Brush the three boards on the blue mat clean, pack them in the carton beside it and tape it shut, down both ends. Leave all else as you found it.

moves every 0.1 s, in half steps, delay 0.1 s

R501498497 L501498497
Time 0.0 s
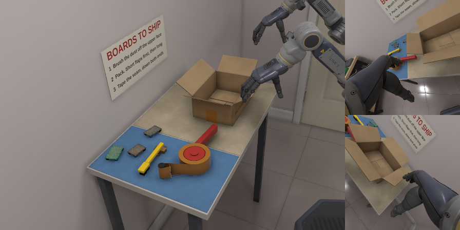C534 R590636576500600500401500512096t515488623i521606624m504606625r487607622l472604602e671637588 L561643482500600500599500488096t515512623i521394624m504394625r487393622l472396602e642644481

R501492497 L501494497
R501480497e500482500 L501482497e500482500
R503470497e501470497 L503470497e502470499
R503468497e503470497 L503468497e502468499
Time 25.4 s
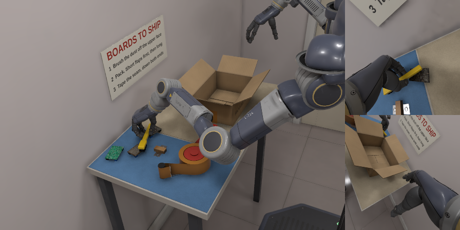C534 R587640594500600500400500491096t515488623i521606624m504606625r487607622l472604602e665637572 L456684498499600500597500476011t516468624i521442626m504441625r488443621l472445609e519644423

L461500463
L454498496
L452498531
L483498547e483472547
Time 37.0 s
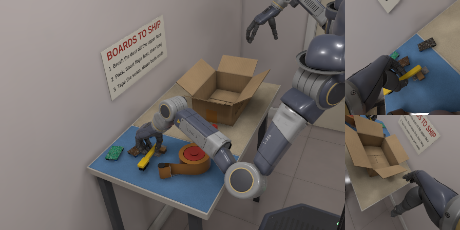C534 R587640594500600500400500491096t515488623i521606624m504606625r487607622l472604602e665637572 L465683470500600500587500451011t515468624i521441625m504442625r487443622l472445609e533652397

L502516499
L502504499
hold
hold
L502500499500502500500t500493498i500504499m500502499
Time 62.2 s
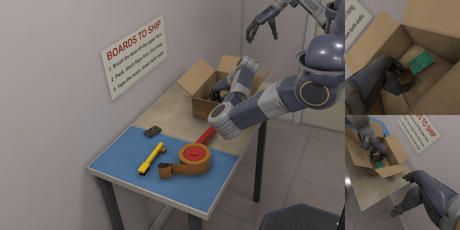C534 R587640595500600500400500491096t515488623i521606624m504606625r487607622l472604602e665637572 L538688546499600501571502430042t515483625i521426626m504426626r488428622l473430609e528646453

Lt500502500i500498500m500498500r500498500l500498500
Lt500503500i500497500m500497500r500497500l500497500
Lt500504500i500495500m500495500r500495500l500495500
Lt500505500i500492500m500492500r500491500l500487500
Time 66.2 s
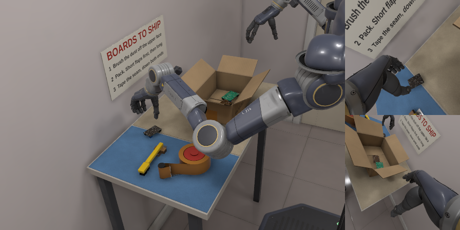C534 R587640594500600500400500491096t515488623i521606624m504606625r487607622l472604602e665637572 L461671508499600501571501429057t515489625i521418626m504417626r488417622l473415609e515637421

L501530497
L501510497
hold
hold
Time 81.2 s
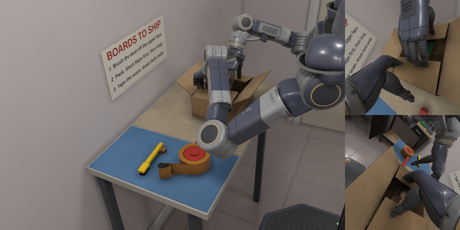C534 R547664540501600500447501415096t515487623i521606624m504606626r487607622l472604602e626642576 L520659524500600500523500403096t515512623i521398625m504393625r488393622l472395602e518642427

R501538497 L434438533495510491500
R502522499 L425458550493508486500
Rt500503501 L419478558492504484500
L426490558493504486500
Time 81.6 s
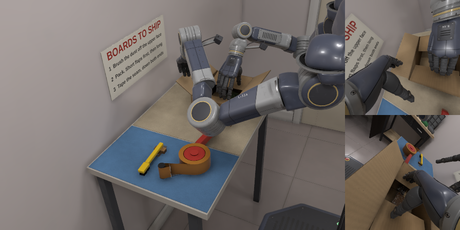C534 R546670540500600500447501415096t515485622i521606624m504608625r487607622l472604602e628646574 L505647532509599495516493402096t515512623i521398625m503394626r488393622l472395602e512629437

Rm500498500 L434494551493504488500
Rt500505502 L451514535495502491500
L473542519497500497500
L496552501
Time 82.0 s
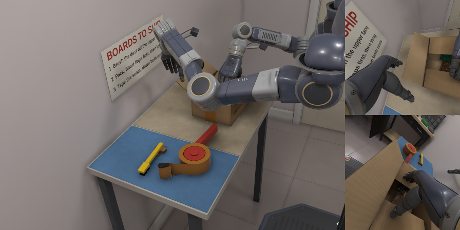C534 R546670540500600501447501415096t515486622i521606624m504607625r487607622l472604602e628646574 L493649542517598489512487402096t515512623i521398625m503394626r488393622l472395602e514618452

L515546488500500500500e500528483
Rt500505501m500498500 L530520476
L542490469503498503500
L553476465502500506500i502498499
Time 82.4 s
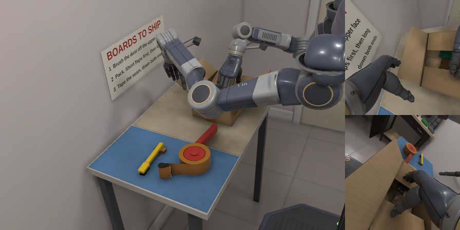C534 R546670540500600500447501415096t516488623i521606624m504605625r487607622l472604602e628646574 L496655539517598490513488402096t515512623i519396625m503394626r488393622l472395602e514623450

L558472466503502507500i503498499
Rt499501501m500502501 L559476465504502509500
Rt498501500 L563488462504502511500i504498499e498520460
Rt498500500m499502501 L563500462504504511500
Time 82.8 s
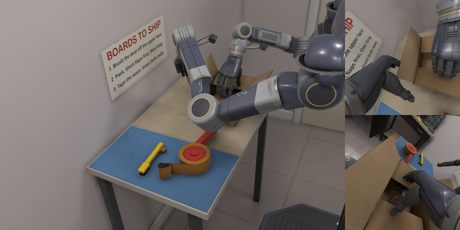C534 R546671540500600500447501415096t516490624i521606624m505604625r487607622l472604602e628646574 L507649532510599495515493401096t515512623i520395624m503394626r488393622l472395602e513628440

Rt498500499m499502500 L561508462506502511500i503497499
Rt498500499 L551516466506502511500
Rt498499499m499503499 L538518475505502509500
Rt499499500 L524512485502500506500
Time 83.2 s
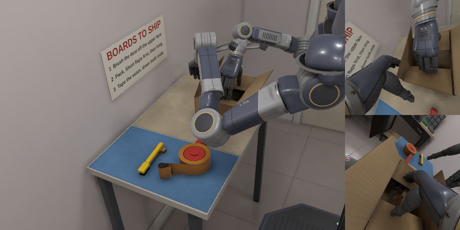C534 R546670540500600500447501415096t515489623i521606624m504605626r487607622l472604602e628646574 L518651526501600500514500401096t515512623i522394624m503394626r488393622l472395602e514635432

Rm499504499
hold
hold
hold
Rm500504500 Li501500500
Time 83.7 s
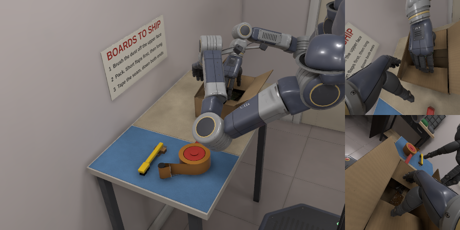C534 R546671540500600500447501415096t515489623i521606624m504606625r487607622l472604602e628646574 L520652524500600500515501401096t515512623i521393624m503394626r488393622l472395602e515637430

Rt498498499
Li501501500
hold
Rt499499500
Rt499500500m500503499
Rt500501500
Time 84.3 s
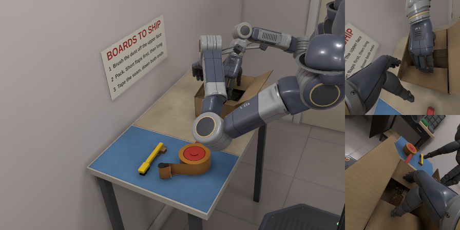C534 R546671540500600500447501415096t515489623i521606624m504607626r487607622l472604602e628646574 L520652525500600500515500401096t515512623i521394624m503394626r488393622l472395602e515637430

Li502500500
hold
Rt500502501m500502500
hold
Rt500503501
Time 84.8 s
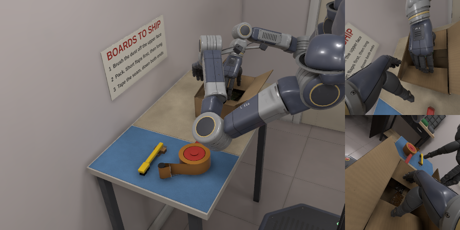C534 R546671540500600501447501415096t515489623i521606624m504607625r487607622l472604602e628646574 L520652525500600500515500401096t515512623i521395624m503394626r488393622l472395602e515637430

Li501499499
Rt500503500m500501500
Li501498499
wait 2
Li501497498
Rt501502500m499500500
hold
Li501497498
Rt501501501
Li501496498
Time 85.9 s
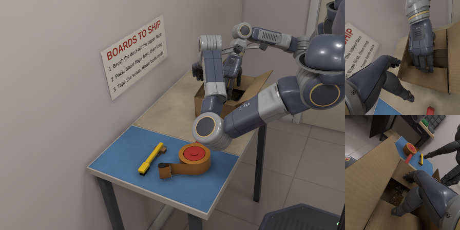C534 R546671540500600501447501415096t515492623i521606624m504607625r487607622l472604602e628646574 L520652524500600500515500401096t515512623i521393624m503394626r488393622l472395602e515637430

hold
hold
hold
Rt501500499 Li502497498
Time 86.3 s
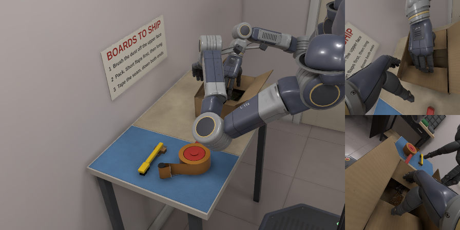C534 R546671540500600501448501415096t516492624i521606624m504607625r487607622l472604602e628646574 L520652524500600500515500401096t515512623i521392623m503394626r488393622l472395602e515637430

Rm500500501
Li502497498
Li502497498
L504502499500502500500
Rm500500499
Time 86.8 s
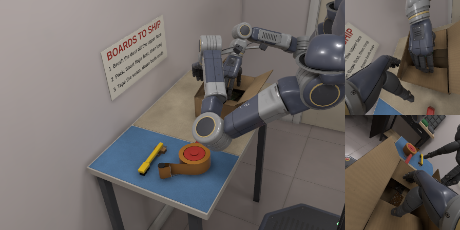C534 R546670540500600500448501415096t516492623i521606624m504607626r487607622l472604602e628646574 L520652524500600500515500401096t515512623i521392623m503394626r488393622l472395602e515637430

hold
hold
Rt500501501
hold
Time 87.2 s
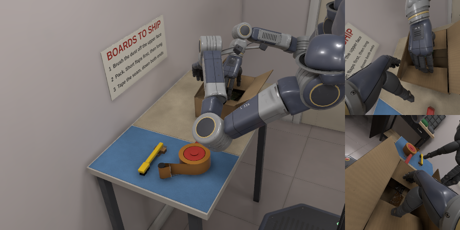C534 R546671540500600500447501415096t516491622i521606624m504606625r487607622l472604602e628646574 L520653524500600501514501401096t515512623i521392623m503394626r488393622l472395602e515637429

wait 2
Rm500500501
Li503497498
R502500499
R506488500
R511470500
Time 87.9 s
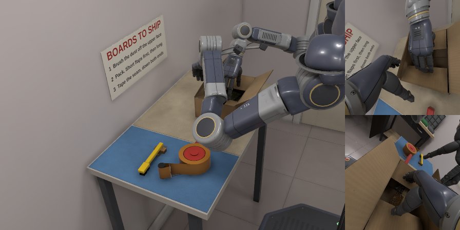C534 R546670540500600500447501415096t516492623i521606624m504606626r487607622l472604602e628646574 L520653524500600501514501401096t515512623i521392623m503394626r488393622l472395602e515638429

R518442502500498500500
R524418502t501500500
R536408499500498500500t501499500e500458528
R549412499501496502500t500496500e512460526
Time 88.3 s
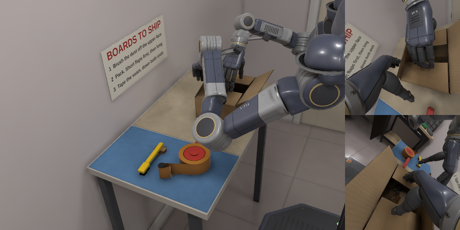C534 R549659540500600500448500415096t516493623i521606624m504606626r487607622l472604602e627642577 L520653524500600501514501401096t515512623i522392623m503394626r488393622l472395602e515638430

R571440495501496504500e538486509 Li501498499
R590474490504498505500t499497499e563516491
R601496486505500507500e586530478
R605506484505500507500e605518473
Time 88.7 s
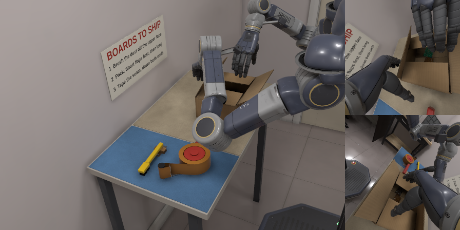C534 R564646539497600502450500413096t516489623i521606624m504606626r487607622l472604602e635639579 L520653524500600501514501401096t515512623i522392623m503394626r488393622l472395602e515637430

R605510484505500507500t500499500e620506466 L501500497i501498499
R603512485503500507500e622506450
R593518486502500506500e606524430
R579526488503500503500e581542414
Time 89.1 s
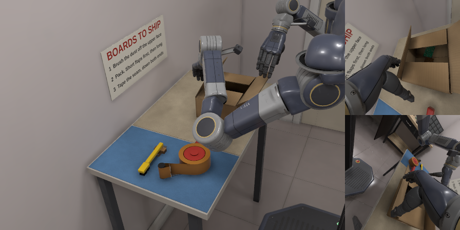C534 R586648537490599506450500414096t515487623i521606624m504606626r487607622l472604602e661642570 L520653524500600501514501401096t515512623i522392623m503394626r488393622l472395602e515638429

R548542491503500503500e547546414
R516554496e521544430 Li500498499
R488544507e497526469
R468526518
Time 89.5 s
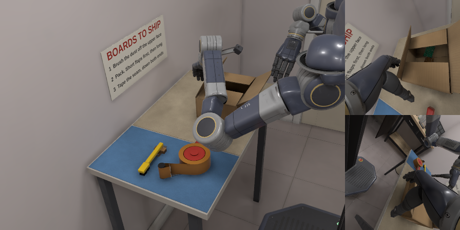C534 R597657535488599507449500414096t515488623i521606624m504606626r487607622l472604602e673652552 L520652524500600501514501401096t515512623i521392623m503394626r488393622l472395602e515638430

R458502524499500498500
R455480528499500498500
R453468528499500498500 Li501498499
R449468530499502496500
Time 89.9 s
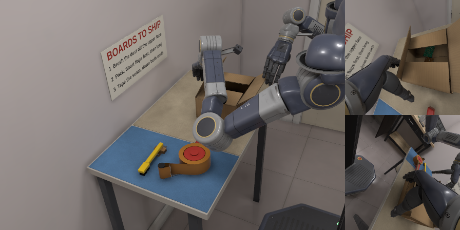C534 R589658540489599507450500413096t515488623i521606624m504606626r490607621l472605602e667650560 L520653524500600501514501401096t515512623i520392623m503394626r488393622l472395602e515637430

R445474531498502494500 Li503498499
R444478532498502494500r496499501e448458556 L504500499
R445488531497502493500 L512504493500500500500i503498499
R445500531497502493500r496499500 L523510487500498500500i503498499
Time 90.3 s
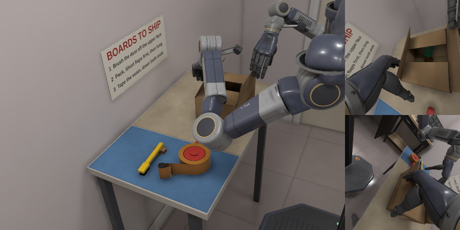C534 R578652547492600504451500413096t515488623i521606624m504606626r489607621l472605602e655642573 L520653524500600501514501401096t515512623i520392623m503394626r488393622l472395602e515637430

R447514530495502493500 L530518482498498501500
R449526530495502493500 L533524481497498499500i504500500e508514486
R458540524498502494500l503500500 L530532482i505501500
R467548519r494499501 L525538486
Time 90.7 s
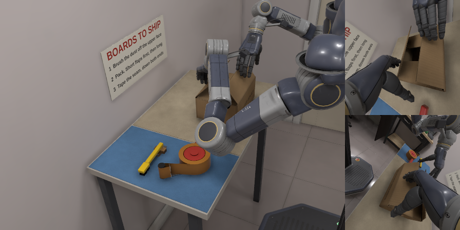C534 R566655553499600500451500413096t515488623i521606624m504606626r490607621l471605602e644638578 L524656522499600501517501402096t515512623i520390622m503394626r488393622l472395602e517640427

R477546513 L519536489
R488538507e499508496 L515532490i504501500m501500500
R495526504501502497500m498500500r500499500 L509522495m502501500
Rm497500500r502500500 Li501499499
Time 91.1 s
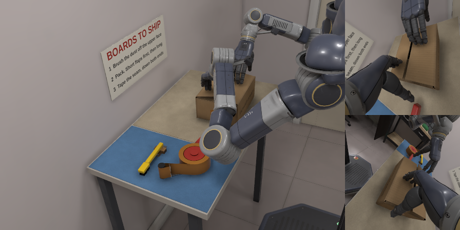C534 R561664556499600500451500413096t515488623i521606624m506607625r484606622l472604602e642641577 L528662520500600501517501402096t515512623i524393624m502392625r488393622l472395602e520645424

R500506500502502499500m497499500 Li500497498m503503500
Rm497498500r502501500 Li499496498
Rm497498501 Lm503503501
Rm497497501 Li498495497m503504501
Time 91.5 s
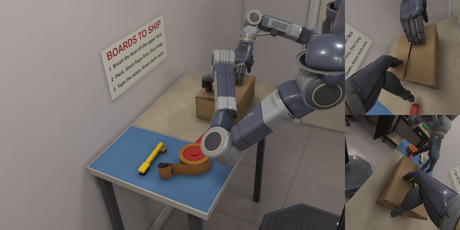C534 R560665557499600499450499413096t515488623i521606624m505608624r487607622l472605602e642641577 L528663520500600501517501401096t515512623i524395624m503392624r488393622l472395602e521646424

Li498495497
R503504497l499500500 Li498494497m502504501
Rm498497501 Li499498499
Rm499497502 Li499500500m501505502
hold
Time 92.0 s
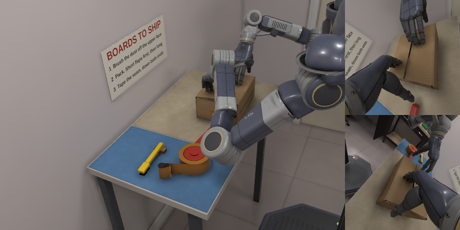C534 R560665557499600499450499414096t515488623i521606624m503607624r487607622l472603603e642641577 L528663520500600501517501401096t515512623i521394624m505393625r488393622l472395602e520646424

Rm499496502 Li500499500
hold
hold
Rm500496501
Lm500504501
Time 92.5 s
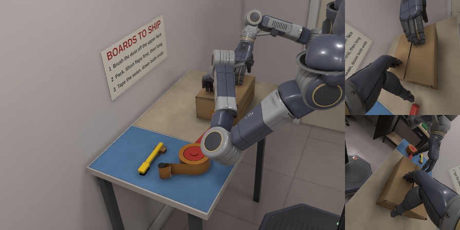C534 R560664557499600499450499414096t515488623i521606624m503607625r487607622l472603603e642641577 L529663520500600501517501401096t515512623i521394624m505394626r488393622l472395602e520646424

hold
R504504499t500502501i500495502m500495501r500497500l500498501
R504492499t500510501i500484501m500488500r500489500l501491504 L501492497
R504472499t500511501i500484501m500487500r500488500l501490505 L501474497
R503440497t500514501m500488500r500489500l500488504 L501442497m500503500
R502412495i500490500m500488500r500489500l499488502 L500416494e469448525
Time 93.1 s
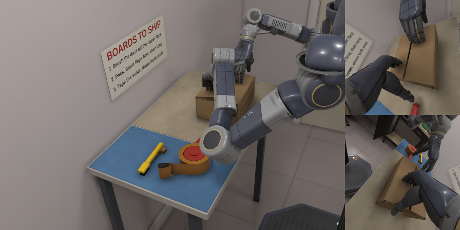C534 R560662557500600499450499414086t515494624i521592626m504599625r487598622l473594608e641640578 L529661520500600501517501401096t515512623i521394624m504394626r488393622l472395602e519645425

R492410479502510499500i500494500m500488500r500488500l500494501 L495412474501496502500m500499499e472450504
R478422459500520500500i500495500m500488500r500489500l500496500 L484422446505492502500m500497499e482468475
R466450442500528500500t500501498i500495500m500495500r500495500l500498500 L474450420507488502500
R458480433500534500500t500507499m500495500r500496500e469484507 L470478402507486502500
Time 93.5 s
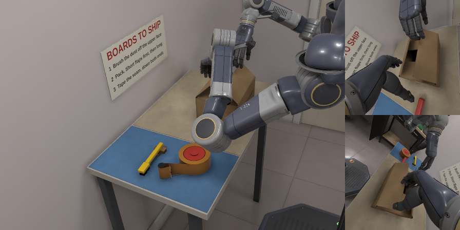C534 R558644553500600500443500418064t515505625i521584625m504584625r487584622l473584610e636630583 L527643514499600502520502402096t515512623i521394624m505396625r488393622l472395602e514636425

R454496428500536500500t500506500i500499500m501500500r500497500l500499500e467488504 L468492397505484502500
R456500429501538502500t500506500i500496500m500496500e460490502 L468496397506484504500
R457500431499538503500t500501500i500499500m500498500e453488500 L468496399508486504500
R457500431499538503500t500504500i500498500m500499500 L471496400508486504500
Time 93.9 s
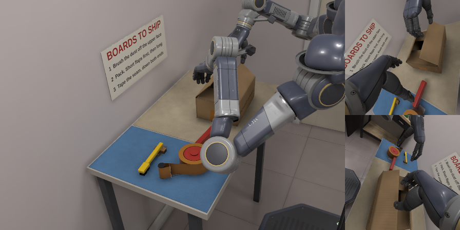C534 R548641538500600501423501436055t515510625i521580625m504581625r487580622l472582610e628627584 L520640492496600507531508405096t515512623i521394624m504394625r488393622l472395602e520642406

R456500429498538501500t500516498i500493499m500496499 L470494398506484504500
R454500430498538501500t500501500i501500500m501500500 L468496399505484502500
R455500431501536502500t500499500i500502500m500501500 L468496399505486502500
R457500431501536502500e412468475 L468496399507486502500e570526454
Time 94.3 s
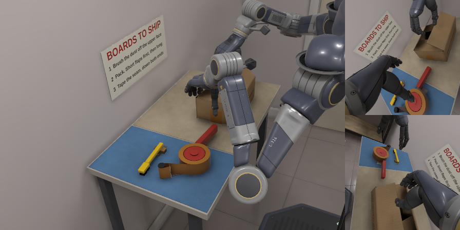C534 R538641523500600500408500460041t515520624i521575625m504577625r487580622l472582610e613623583 L513639470492599512541514410096t515512623i521394624m504394625r488393622l472395602e535650390

R457500431498538501500e406468467 L469494401508484504500e570522463
R457498431498538501500e404472455 L469494401506484504500e563520474
R457498431501538502500e405474441 L471496400506486504500e555516482
R455500431501538502500e409476434 L471496400505486502500
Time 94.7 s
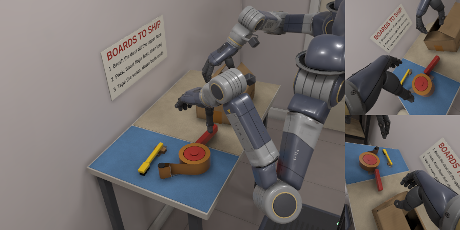C534 R528641507499600500401499487050t515514624i521579625m504580625r487580622l472582610e592616575 L505638448488598517551521416096t515512623i521394624m504394625r488393622l472395602e550656382

R455500431499538503500e416478425 L469496401507484502500
R458500433499538503500e424480417 L471496406508484504500
R458518434500536500500e434488414 L479496427505488502500
R462540437500534500500 L488496451501492502500
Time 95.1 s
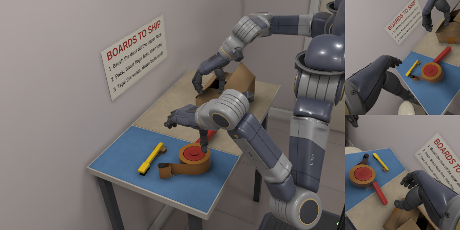C534 R518642492499600501401499516050t515514624i521579625m504580625r487580622l472582610e573611559 L498637427484596521560527424096t515512623i521394624m504394625r488393622l472395602e560658380

R472568455499524503500 L493496477
R487590477499512503500 L500498494
R497602493e507548489 L503498503500500500500
R501600497e511544496
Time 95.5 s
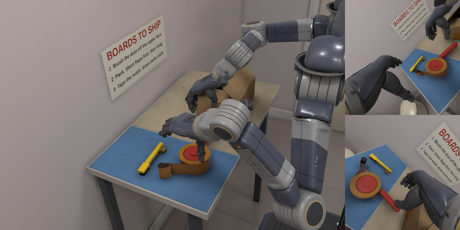C534 R511656482499600501406499533050t515514624i521579625m504580625r487580622l472582610e567616545 L496637419482596521562527426096t515512623i521394624m504394625r488393622l472395602e561658378

R502580499e509536496
R503554501500502500500
R503526501
hold
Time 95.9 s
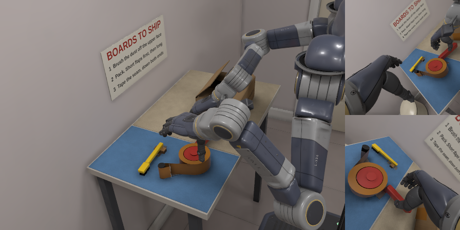C534 R511674482499600501406499534050t515514624i521579625m504580625r487580622l472582610e568624545 L496637420482596521562527427096t515512623i521394624m504394625r488393622l472395602e561658378

R503500501
hold
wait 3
R505498502 L505498502
hold
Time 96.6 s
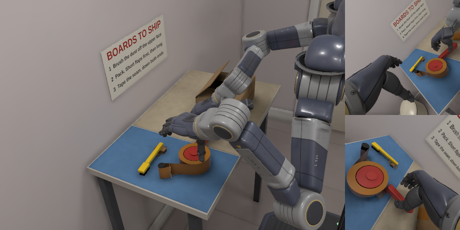C534 R511675482499600501406499534050t515514624i521579625m504580625r487580622l472582610e569625544 L496637420482596521562527427096t515512623i521394624m504394625r488393622l472395602e561658378

hold
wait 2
Lt511493502i501496498m500498500
Lt542468499i502484492m500490498r499495498l499499500
Lt559437484i504475485m500476494r498485494l496496498
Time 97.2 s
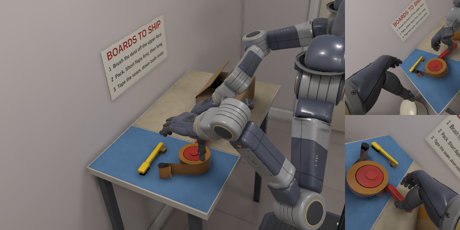C534 R511675482499600501406499534050t515514624i521579625m504580625r487580622l472582610e569625545 L496637420482596521562527427096t521509624i521392623m504393625r488393622l472395602e561658378

Lt547414463i504471479m500464485r496470483l492489492
Lt504412452m500469485l490483485
Lt481439464i502490491m500477484r497479484l492487488
Li501494493m500488490r498489489l495493492
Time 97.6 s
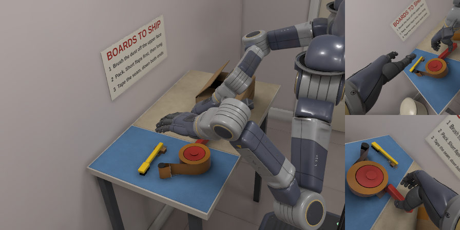C534 R511675482499600501406499534050t515514624i521579625m504580625r487580622l472582610e569625545 L496637420482596521562527427041t573415586i526362603m504356610r484364606l464383593e561658378

Lt489491495i501496495m500494493r499493493l498497496
R503500501 Lt495498500l499498497
R503510501 Lt498499500m500499499
R503524501500498500500
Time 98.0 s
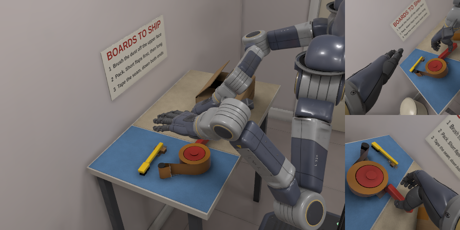C534 R511675482499600501406499534050t515514624i521579625m504580625r487580622l472582610e569625545 L496637420482596521562527427029t556397575i527357597m504347602r483355598l461381590e561658378

R503540503
R503554503499498503500e508520499
R501548502 Lt501500500
R501534502
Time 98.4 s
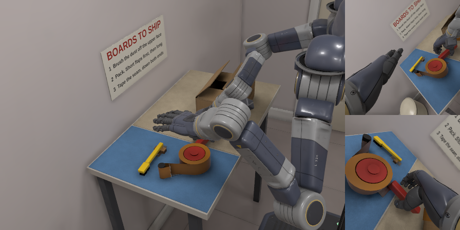C534 R511685482498600501406498533050t515514624i521579625m504580625r487580622l472582610e570628545 L496637420482596521562527427029t556396575i527357597m504346602r483355598l461380589e561658378

R503524501
R504518500
R503510501 Lt498499500
hold
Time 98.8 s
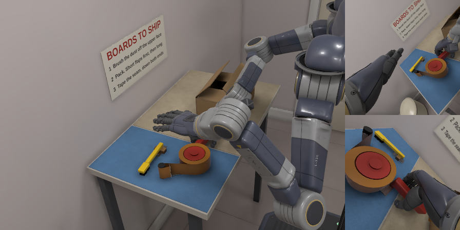C534 R511690482498600500406498533050t515514624i521579625m504580625r487580622l472582610e572631544 L496637420482596521562527427030t557397575i527357597m504346602r483355598l461380589e561658378

hold
Rt500503500i500498500m500498500r500497500l500499500 Lt500500499
R502498499t500505500i500495500m500495500r500495500l500496500 Lt501500500
Rr500495500 Lt501500500
Rt500505500i500495500m500495500r500495500l500496500 Lt500500501
